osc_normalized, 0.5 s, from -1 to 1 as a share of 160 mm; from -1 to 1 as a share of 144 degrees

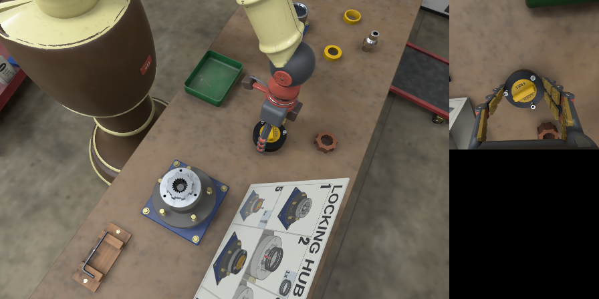R 623 -108 20, 0 -1 -100, 17 98 -1, 86. Camera 629 -487 726, -13 38 -91, 94 35 1

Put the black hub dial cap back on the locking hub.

[-0.151, -0.246, 0.477, -0.011, -0.028, -0.032, -0.19]
